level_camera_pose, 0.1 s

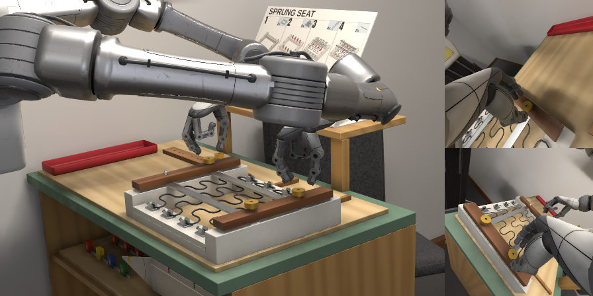R 132 457 1420, 0 100 1, -82 0 57, 36, tips 14 25 134, 25 76 135, 7 77 135, -11 43 71. L -56 456 1682, 0 100 0, 98 0 18, 35, tips 14 -25 134, 26 -76 136, 7 -77 135, -11 -43 71. Base. Camera 592, -1 26 96, 100 5 0
R533614605500600501418500557036t500500500i500500500m500500500r500500500 L486614671500600500598500518035t500500500i500500500m500500500r500500500 B500500500

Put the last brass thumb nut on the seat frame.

R533614606500600500401500514036 L486615671500600500582500558035m500501500
